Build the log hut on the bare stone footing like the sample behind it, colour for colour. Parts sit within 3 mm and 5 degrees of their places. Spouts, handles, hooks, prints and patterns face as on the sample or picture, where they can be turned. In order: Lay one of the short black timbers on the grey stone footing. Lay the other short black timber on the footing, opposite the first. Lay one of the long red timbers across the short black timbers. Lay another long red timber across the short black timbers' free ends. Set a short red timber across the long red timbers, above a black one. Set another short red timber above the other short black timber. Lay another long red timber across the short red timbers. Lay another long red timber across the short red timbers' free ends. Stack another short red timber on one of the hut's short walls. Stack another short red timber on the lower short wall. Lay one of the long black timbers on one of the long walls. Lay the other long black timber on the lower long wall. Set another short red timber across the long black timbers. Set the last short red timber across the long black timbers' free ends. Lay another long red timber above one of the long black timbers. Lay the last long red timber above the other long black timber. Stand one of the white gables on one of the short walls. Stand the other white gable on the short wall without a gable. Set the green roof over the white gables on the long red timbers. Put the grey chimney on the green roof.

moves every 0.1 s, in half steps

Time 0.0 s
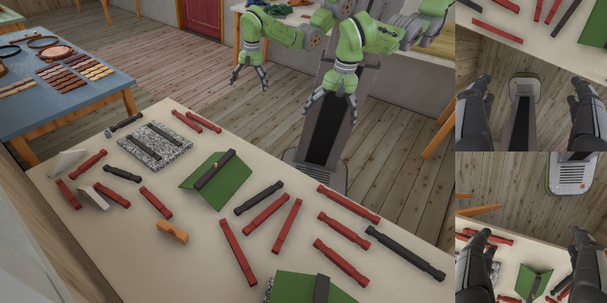C545 R524639492500600500594500466126t518426647i518574647m482574647r482426647e586603528 L583622416500600500406500534126t518574647i518426647m482426647r482574647e642575464

R503496502 L503496502
B502498501
B509493503
B518485507
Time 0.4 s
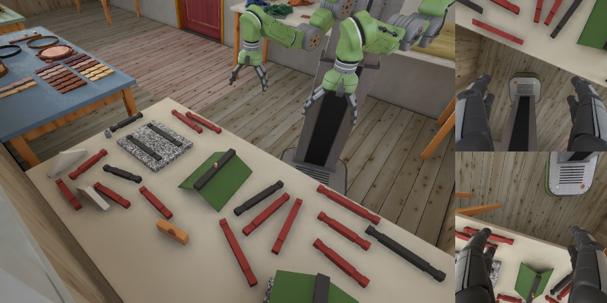C545 R522638491500600500594500467126t518426647i518574647m482574647r482426647e585603527 L583622415500600500406500533126t518574647i518426647m482426647r482574647e641575463

B527477510
R492502494 B534470514
B541465516
B547460518
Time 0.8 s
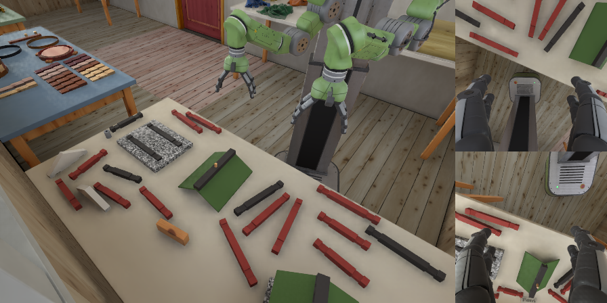C545 R506639475500600500596500471126t518426647i518574647m482574647r482426647e570603516 L570622402500600500404500529126t518574647i518426647m482426647r482574647e628575454

B551457519
L506496502 B552456520
B552456521
B551457520
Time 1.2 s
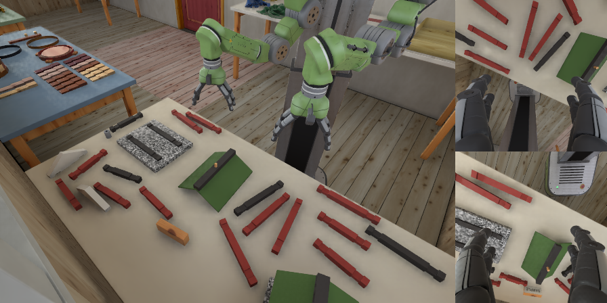C545 R486639452500600500597500477126t518426647i518574647m482574647r482426647e547603498 L553622384500600500403500523126t518574647i518426647m482426647r482574647e609575439

B549459519
B544463517
B538468515
B531474512
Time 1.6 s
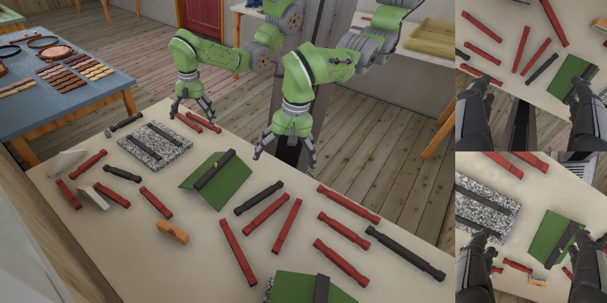C545 R469639432501600500598499481126t518426647i518574647m482574647r482426647e528603480 L539623367501600501402500519126t518574647i518426647m482426647r482574647e593575425

B523480509
B514488505
hold
hold
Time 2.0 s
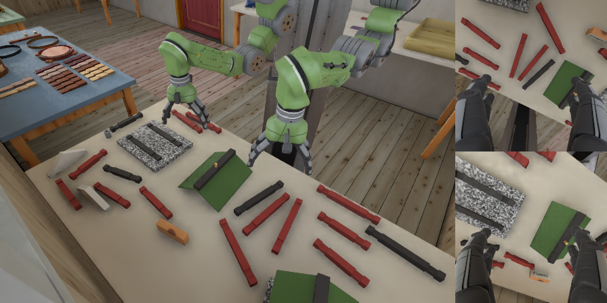C545 R465639427500600500598500482126t518426647i518574647m482574647r482426647e521602474 L536623362500600500402500517126t518574647i518426647m482426647r482574647e587575420

B500500500
R503500502 L503500502
R497516498e495522496 L498516499e497520495
R495532496e497538498 L495534496e498536499
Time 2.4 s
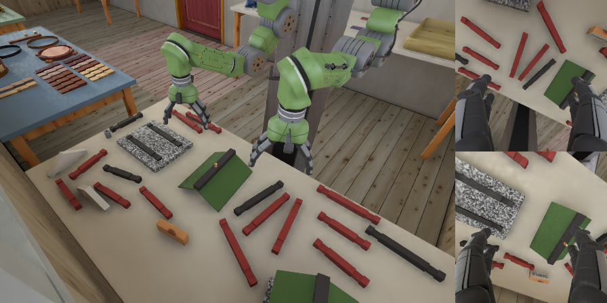C545 R465641427500600500598500482126t518426647i518574647m482574647r482426647e521604473 L537625363500600500402500517126t518574647i518426647m482426647r482574647e587576419

R500546500e500550500 L498546499e500548500
R503548502e502556501 L503548502e502554501
R505544504e500554500 L506546505e502554501
R505540504e498550499 L506540505e500550500
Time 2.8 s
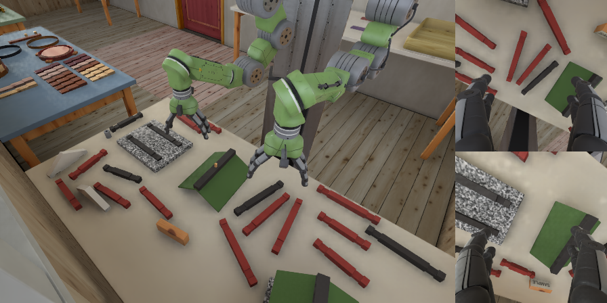C545 R465652427500600500598500482126t518426647i518574647m482574647r482426647e521614473 L537636362500600500402500517126t518574647i518426647m482426647r482574647e587586419

R503540502e498550499 L503540502e498548499
R502542501e498550499 L502542501e498548499
R500538500e498548499 L500540500e498546499
R502530501e498540499 L502530501e498540499
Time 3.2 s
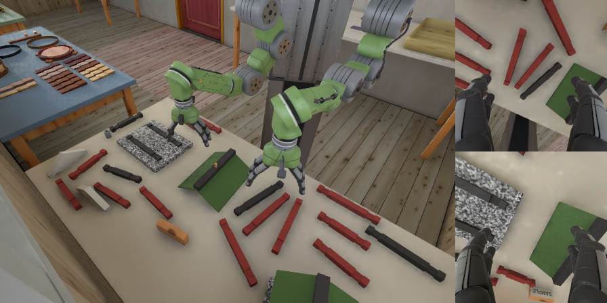C545 R465661427500600500598500483126t518426647i518574647m482574647r482426647e521624473 L537645362500600500402500517126t518574647i518426647m482426647r482574647e587596419

R503516502e500528497 L503516502e500530497
Re498512499 Le500514500
hold
Re500504497 Le500504497
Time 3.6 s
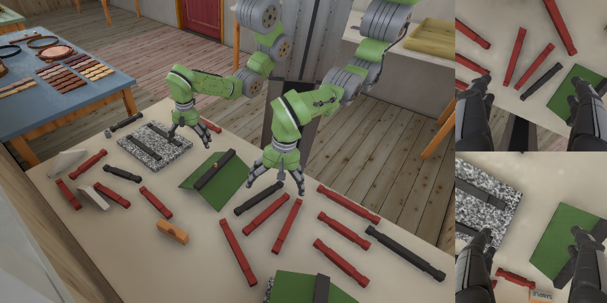C545 R465663427500600500598500482126t518426647i518574647m482574647r482426647e521626473 L537646363500600500402500517126t518574647i518426647m482426647r482574647e587599419

R502496501
hold
R497496500500502500500t500506500i500494500m500494500r500506500
R493496499500506500500t500512500i500489500m500489500r500511500
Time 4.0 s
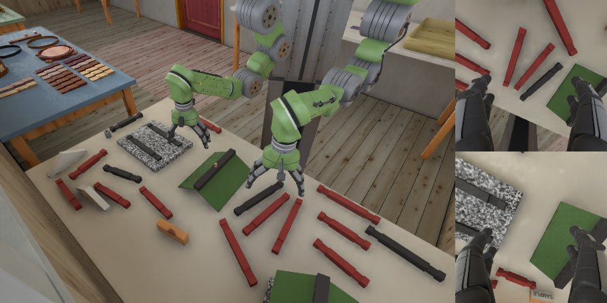C545 R465663427500600500598500482124t518430647i518570647m482570647r482430647e520626473 L537646362500600500402500517126t518574647i518426647m482426647r482574647e587599419

R478496493500520500500t500511500i500489500m500489500r500511500
R457496487500538500500t500509499i500490499m500490499r500510499
R435496479500554500500t500506500i500489500m500489500r500511500
R419496474499564502500t500505500i500489500m500489500r500511500
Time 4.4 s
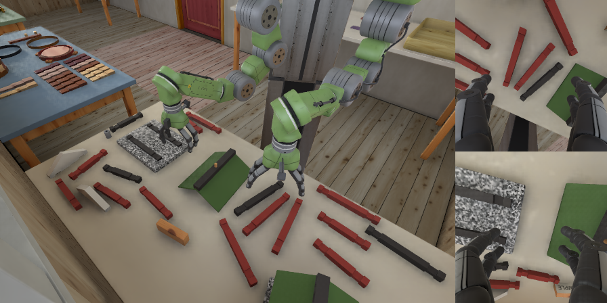C545 R454663423501600500588499453097t518442647i518555647m482555647r482445647e513626468 L537646363500600500402500517126t518574647i518426647m482426647r482574647e587599419

R411502471499570502500t500505500i500488500m500488500r500512500
R410508469499574502500t500507500i500489500m500489500r500511500
R411514471500574503500t500508500i500489500m500489500r500511500
R410520472500574503500t500508500i500488500m500488500r500512500
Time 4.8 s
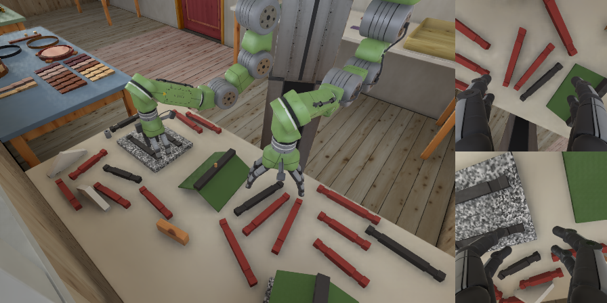C545 R435666417501600501553500415075t518451647i518542647m482542647r482458647e497629458 L537646362500600500402500517126t518574647i518426647m482426647r482574647e587599419

R410524472499574502500t500509500i500488500m500488500r500512500
R411524471498574503500t500509500i500488500m500488500r500512500
R410524469499574504500t500509500i500495500m500495500r500505500
R411526471499574504500t500511500i500495500m500495500r500505500
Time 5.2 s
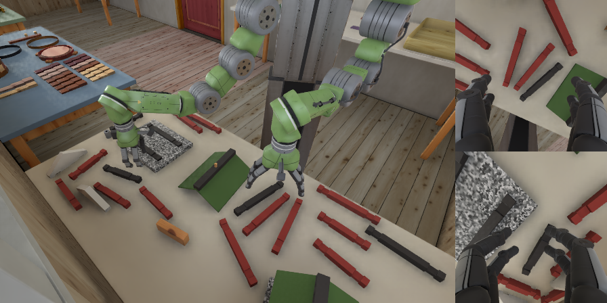C545 R415672410501600501502501400052t518462647i518531647m482531647r482470647e481628450 L537646362500600500402500517126t518574647i518426647m482426647r482574647e587599419

R419524474498568503500t500512500
R431522478498560503500t500504499i500491498m500491498r500509498
R450516483498544503500t500512497i500478494m500478494r500522494
R472508491498524503500t500502500i500498500m500498500r500502500
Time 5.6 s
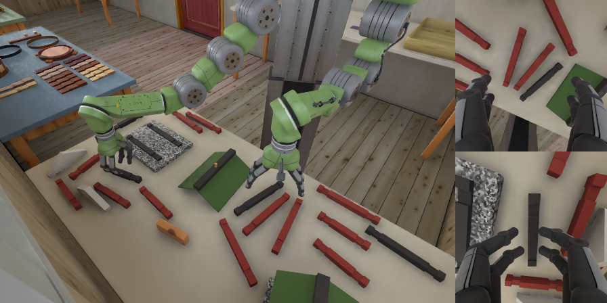C545 R402677406501600500465501406026t518475645i518516644m482516644r482484644e469618445 L537646362500600500402500517126t518574647i518426647m482426647r482574647e587599419

R490502497498510503500t500501501i500507502m500507502r500493502
R500496500499504502500
hold
hold
hold
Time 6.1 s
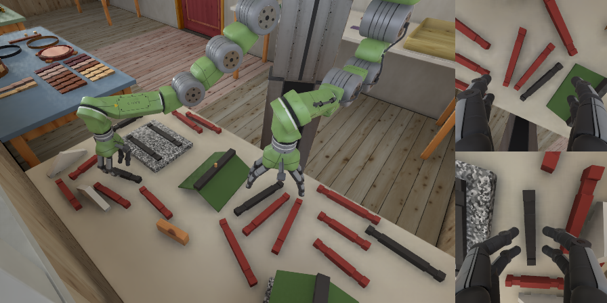C545 R401678406501600500463500407038t518473647i518527647m482527647r482473647e468616444 L537646362500600500402500517126t518574647i518426647m482426647r482574647e587599419

R503496502
hold
R506492505
hold
hold
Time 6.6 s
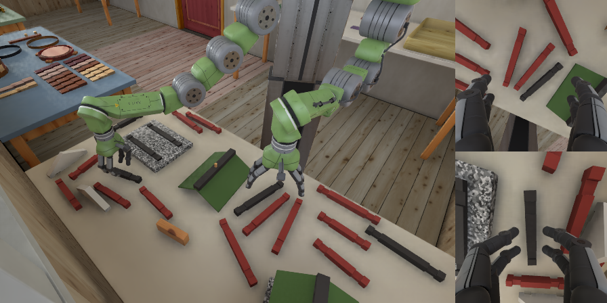C545 R401677406500600500463500407038t518473647i518527647m482527647r482473647e468617445 L537646362500600500402500517126t518574647i518426647m482426647r482574647e587599419

hold
R502516501t500504500i500496500m500496500r500504500
R502536501t500505500i500495500m500495500r500505500
R502538504t500505500i500494500m500494500r500506500
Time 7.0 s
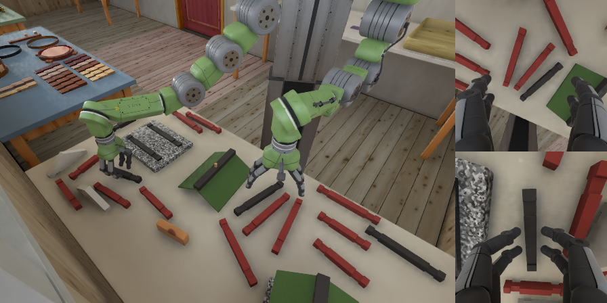C545 R401683406501600500463500407031t518477647i518523647m482523647r482477647e468617444 L537646362500600500402500517126t518574647i518426647m482426647r482574647e587599419

R502528504500500503500t500505500i500494500m500494500r500506500
R503516502t500505500i500495500m500495500r500505500
Rt500505500i500494500m500494500r500506500
Rt500505500i500494500m500494500r500506500
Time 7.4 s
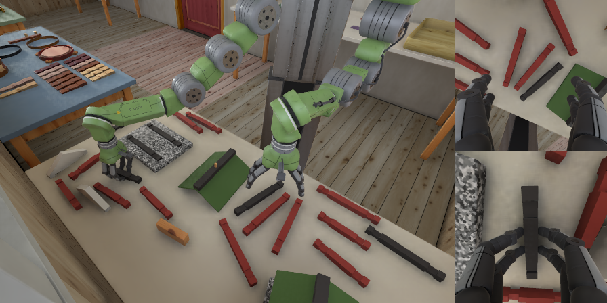C545 R401686406500600500463500407019t518482647i518518647m482518647r482482647e468617444 L537646362500600500402500517126t518574647i518426647m482426647r482574647e587599419

R503492502t500501500i500499500m500499500r500503500
R503484502t500505498i500493497m500493497r500507497
R503470505500498500500t500509496i500485494m500485494r500514494
R506448518500490500500t500513494i500480491m500480491r500519491
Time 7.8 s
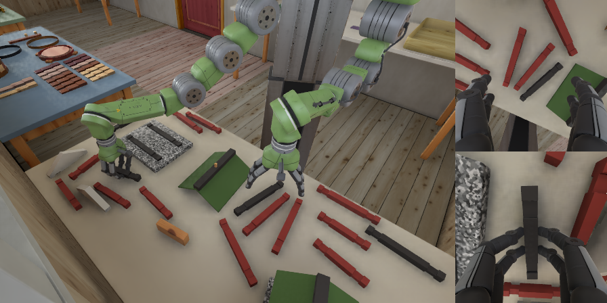C545 R401683406500600500464500407017t518484646i518517647m482517647r482484647e468617444 L537646362500600500402500517126t518574647i518426647m482426647r482574647e587599419

R507436536500478500500i500481492m500481492r500518492
R510446561500462500500t500512495
R514468585501448498500
R516486602501436498500
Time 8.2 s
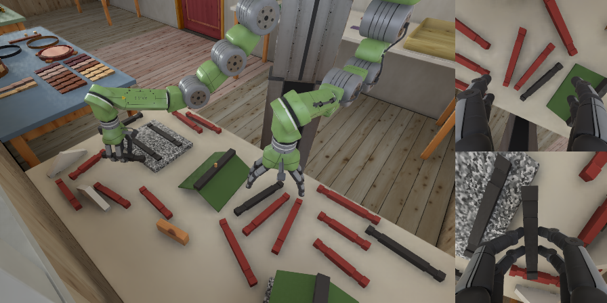C545 R402674420499600500493500400016t518484646i518516646m482516646r482484646e471623451 L537646363500600500402500517126t518574647i518426647m482426647r482574647e587599419

R514492608501430498500
R514496611501430498500
R514496611501430498500
R516496612503430500500
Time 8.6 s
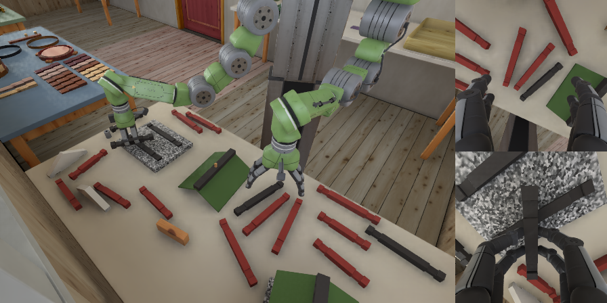C545 R405674442500600499542500409016t518484646i518516646m482516646r482484646e476629462 L537646363500600500402500517126t518574647i518426647m482426647r482574647e587599419

R517496608503430500500
R514500595503440500500
R510504577501452498500
R509504550501468498500
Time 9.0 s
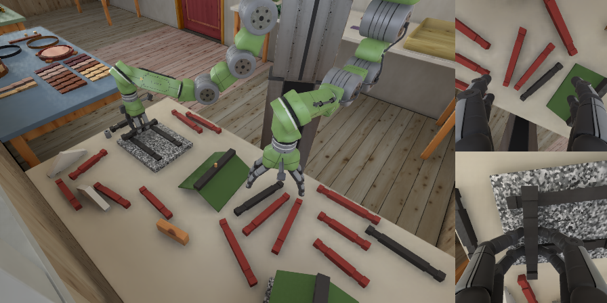C545 R407675460500600500574500433016t518484646i518516646m482516646r482484646e481632470 L537646363500600500402500517126t518574647i518426647m482426647r482574647e587599419

R506502525500482500500
R503498510
hold
hold
R504496501
